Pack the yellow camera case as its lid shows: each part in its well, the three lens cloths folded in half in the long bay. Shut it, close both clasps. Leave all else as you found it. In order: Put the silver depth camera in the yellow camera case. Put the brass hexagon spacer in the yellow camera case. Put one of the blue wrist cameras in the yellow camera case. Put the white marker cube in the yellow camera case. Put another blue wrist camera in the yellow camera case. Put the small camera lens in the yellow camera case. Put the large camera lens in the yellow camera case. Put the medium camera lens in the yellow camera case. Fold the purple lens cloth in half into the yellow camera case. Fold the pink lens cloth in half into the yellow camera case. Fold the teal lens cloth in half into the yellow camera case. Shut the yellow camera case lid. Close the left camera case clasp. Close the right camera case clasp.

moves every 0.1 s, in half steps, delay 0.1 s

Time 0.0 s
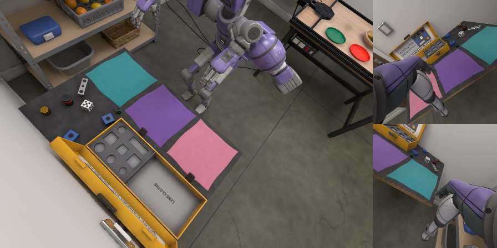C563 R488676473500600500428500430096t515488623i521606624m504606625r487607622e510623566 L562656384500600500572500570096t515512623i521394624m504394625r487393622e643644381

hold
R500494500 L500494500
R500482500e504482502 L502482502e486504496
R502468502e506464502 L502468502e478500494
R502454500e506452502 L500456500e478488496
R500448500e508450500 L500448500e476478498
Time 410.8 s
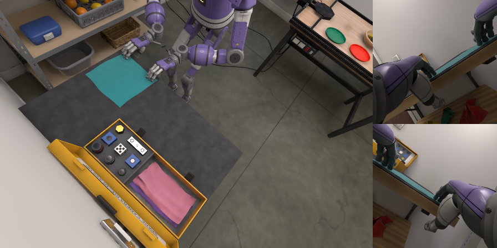C563 R470718448452570447453429448068t515506625i521589625m504589625r487588622e492681559 L501718420452570447547571552068t515494624i521411625m504411625r487412622e608682448

R510504510 L510504510m500503500
R512504512 L512504512i500505500
R512504512i500496501m500496500 L512504514m500505500
R510504512i500495501m500495500 L512506514m500505500
R512504512m499494500 L510506512i500505500m500506500
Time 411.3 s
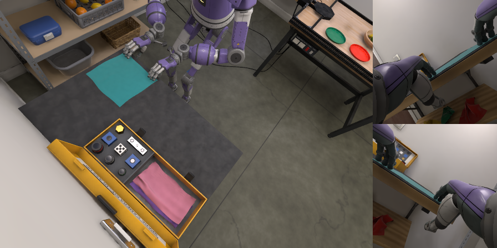C563 R472718451452570447453429448069t515506625i521590626m505590626r487588622e493681561 L504718422453570447547571552069t515494624i521411625m504410626r487412622e611681449

R512504512i500493500m499493499 L510504512i500506500
R512504512 L512504514i500507500m500507499
R512504514 L512506516m500508499
R512506514i500493500m500494499 L512506516i500507500
R512506514i500492500 L512506514m500508499
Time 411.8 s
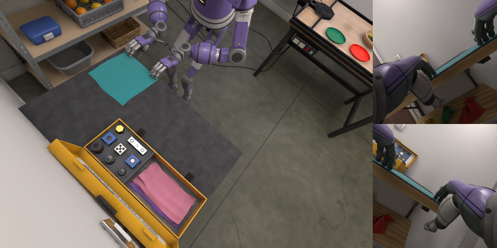C563 R475718454452570447453429448068t515506625i521589625m504588625r487588622e494681563 L506718425452570447547571552068t515494624i521411625m504411625r487412622e613681450

R512504512 L512506514i500507500
R512504512m500494500 L512506514i500507500
R512506512i500492500 L512504514m500508499
R512506512i500492500 L512506514i500508500
R510506510 L508506510m500508499
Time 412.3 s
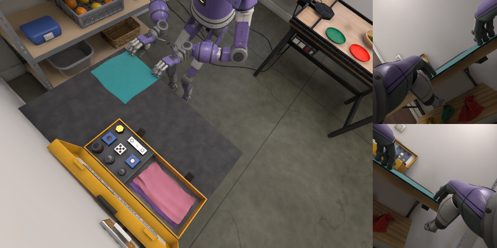C563 R477718456452570447453429448067t515506625i521589625m504588625r487588622e495680565 L509718428452570447547571552067t515494624i521412625m504412625r487412622e615681451

Ri500491500
Rm501494499
Rm501493499
R504504504 L504504504
R504496504i500490500 L504498504i499507501m500508500
R502488502 L502490504
R500486500m500496500 L500486502
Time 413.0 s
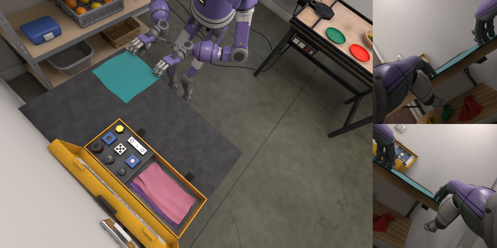C563 R477717457452570447453429448065t515506625i521586625m505585625r487588622e495680566 L509717428453570447547571552065t515494624i521414625m504414625r487412622e615681451

R498484498i500497500m500501501 L498484498i500503500
R492490492i500505500m499505501 L492490492i500496499m500495500
R486496486i500508500 L486496486i501494499m500493500
R486504484m500504500 L486504484
R488510486m500502500 L488510486
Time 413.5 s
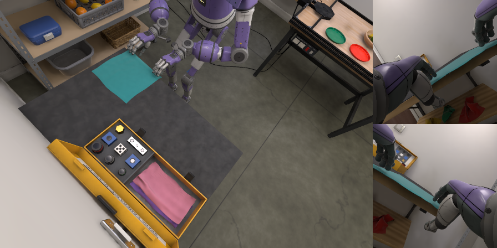C563 R476715455452571448453429448063t515506625i521583625m504586625r487588622e495680565 L508715427453571448548570553063t515494624i521416625m504416625r487412622e615681451

R494516492 L494516492i500499500
R498516498i500501500 L498518498
R500514500 L500514500
R500510500 L500508500
hold
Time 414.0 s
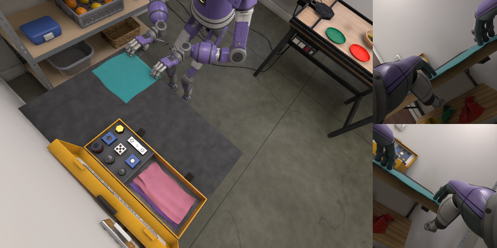C563 R474718453452570447453429448067t515506625i521588625m504588625r487588622e495681563 L506718425453571447547571552066t515494624i521412625m504412625r487412622e613681451

R500506500m500499500 L500506500
R502506502i500499500 L502506504m500501501
R506504506m500498500 L504506506
R508504508i500498500 L506504508
R508504510i500497500m500496500 L508504510i500503501m500503500
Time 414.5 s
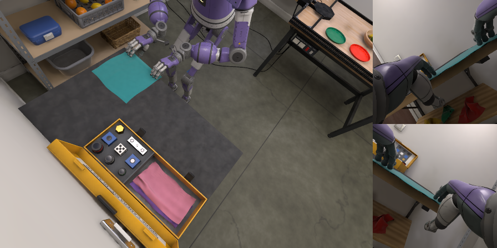C563 R475718454452570447453429448069t515506625i521590625m504590625r487588622e495681564 L507718425452570447547571552069t515494624i521411625m504410626r487412622e613681451

R510504510i500496501 L510504512m500504500
R510502510m500495500 L510504512i499504501m500505500
R510502510i499495501 L510502510i499505500m500506499
R508504510i499494500 L510502510i499506500m500507499
R506504508m501495500 Li500506500
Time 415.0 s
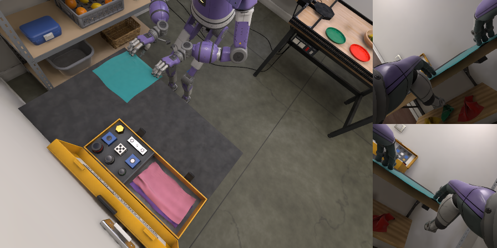C563 R477718456452570447453429448068t515506625i521589626m504589626r487588622e496680566 L508718428452571447547571552068t515494624i521411626m504411625r487412622e615681452

Rm501494500 Lm500506499
Ri500494500 Li500505500
Rm500494499 Lm501506500
Rm500494499 Li500505500
R504498502m500493499 L504500504i501505500
R504492504 L504492506m500506500
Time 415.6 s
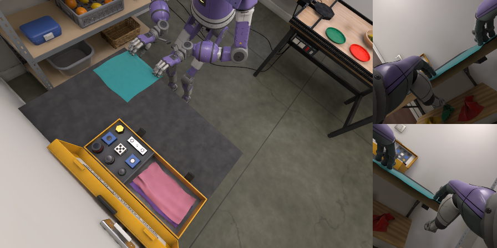C563 R477718457452570447453429448066t515506625i521587626m504587625r487588622e496680566 L509718428452570447547571552066t515494624i521413625m504413625r487412622e615681452

R502488502498500502500 L502488504498500502500e502496492
R500486500494500504500t500502500i500496500m500496500r500497500 L500486500494500504500t500497500i500504500m500505500r500503500e500498492
R496490496492500508500t500508500i500494500m500494501r500492500 L496492494492500508500t500491500i500507500m500506500r500508500
R494496494490500510500t500511500i500490500m500490501r500488500 L494498494490500510500t500488500i500511500m500510500r500512500
R494498492488500510500t500511500i500488500m500489500r500488500 L494498494488500510500t500488500i500511500m500511500r500512500
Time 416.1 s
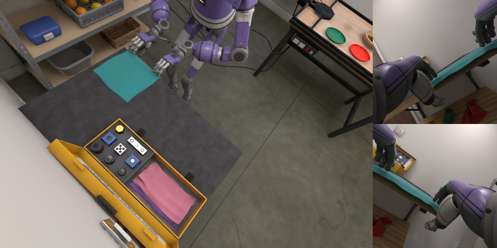C563 R477715456449565444457424452050t515513625i521578626m504577626r487581622e496680566 L509715428449565444544576548048t515486624i521423626m504423625r487419622e615681451

R494498492488500510500t500511500i500494500m500494500r500489500 L494498494488500510500t500489500i500505500m500505500r500511500
R494500494488500510500t500500499m500499500r500494500 L494500494488500512500t500501500r500506500
R494500494488500510500t500508499i500494499m500496499r500497500 L494500494488500512500t501493499i499506499m500503499r500503500
R494500494488500510500t500501500i500498500m500499500r500499500 L494500494488500510500t500499500i500502500m500502500r500501500
R494500492490500510500t500504500 L492500494488500510500t501495500i500503500
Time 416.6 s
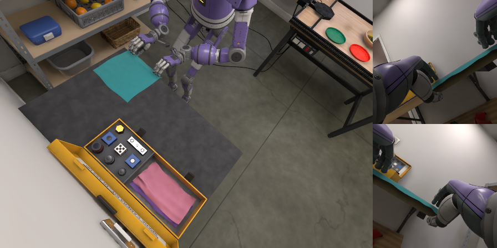C563 R475714454443553437464415461030t515523624i521568625m504569625r487570622e496681562 L507714426443553437536585539030t515476624i521432625m504431625r487430622e612682451

R494500492490500510500t500505499i500498499m500499499 L494500492490500510500t501486497i500508498m500504499
R496500494490500510500t500501500i500501500m499500500 L494500494490500510500t500499500i500499500m499500500
R496498496492500508500 L496500496492500508500
R496498496494500506500m500501501 L496500498494500504500m500498501
hold
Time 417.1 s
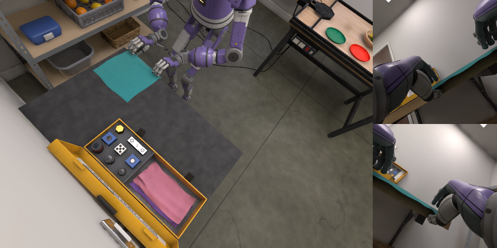C563 R474713452439543433471410468030t515524624i521569625m504569625r487570622e496682559 L505714424440543433529590532028t515474624i521431625m504431625r487430622e608683451

hold
Lt500501500
hold
Rt500502500i500497500m500497500r500497500 Lt500497500i500502500m500503500r500503500
Rt500504500i500495500m500494500r500495500 L502498500t500496500i500505500m500505500r500505500
R500498502t500504500i500495500r500495500 L502496500t500496500m500506500r500505500
R502496502t500504500i500494500m500494500r500495500 L500496500t500496500i500505500m500506500r500505500
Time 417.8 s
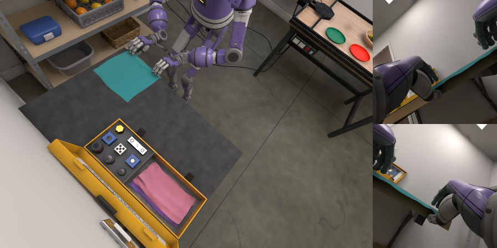C563 R474713452439543433471410468024t515527624i521566626m504566626r487566622e496682559 L505713424440543433529590531024t515473624i521434625m504434626r487434622e608683451

Rt500504500i500495500m500494500r500495500 L500496500t500497500i500505500m500506500r500505500
R500496500i500494500m500494500r500495500 L502494500t500497500i500505500m500506500r500505500
R500496500t500504501i500494500m500494500r500495500 Lt500497500i500505500m500506500r500505500
Rt500504501i500494500m500494500r500495500 L500498502t500496500i500505500m500506500r500506500
Rt500505500i500494500m500494500r500495500 Lt500496500i500505500m500506500r500506500
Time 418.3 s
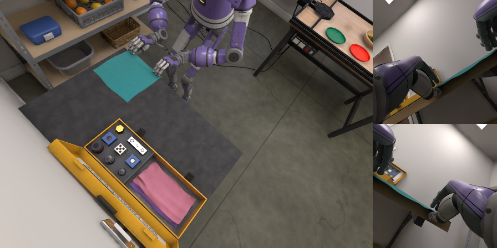C563 R474712453439543433471410468009t515532625i521556626m504556626r487558622e496682559 L506712424440543433529590531009t515467624i521442625m504444626r487442622e609683451

Rt500507499i500494499m500494499r500494500 Lt500496500i500505500m500506499r500506500
Rt500507499i500494499m500494499r500494500 Lt500496500i500506500m500506499r500506500
Ri500494499m500493499r500494500 Lt500496500i500506500m500506499r500506500
Rt500505500m500498499r500494500 Lt500496500i500506499m500506499r500506500
Rt500507500 Lt500495500i500506498
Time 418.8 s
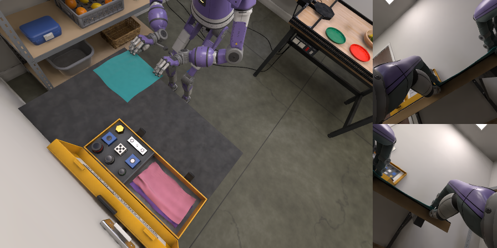C563 R474712453439543433472409468000t515536625i521551626m504552627r487549622e496682559 L505712424440543433529590531000t515463625i521448626m504449627r487451622e609683451

Rt501510497i500494498m500494497 Lt500494500i500504499m500502499
Rt502522491i499487495m501489496 Lt500492499
Rt504532484i498480491m501485494 Lt500491499i499503499
Rt504535482i497479490m502485493 Lt500493499m500503498
Lt500492497i499507498m501505498
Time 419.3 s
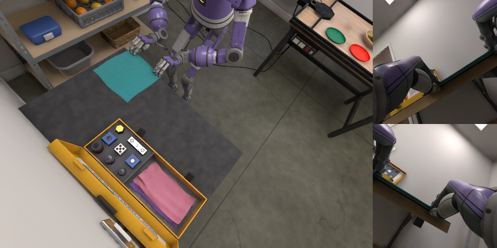C563 R474711453439542433472409469000t515541624i521549625m501552627r487547622e495682559 L505712425439543433529590531000t515460626i522447627m504448627r487453622e609683451

R500504502t505531484 L500500498t502484493i498512495m501508496
R500496502 L500492498t503472487i498519492m501512494
R500484500502500496500 L498482498502500500500t504464482i497523489m501513493
R498470498504500494500 L498470496506500498500
R494458496508500492500 L496458492508500494500t505466483
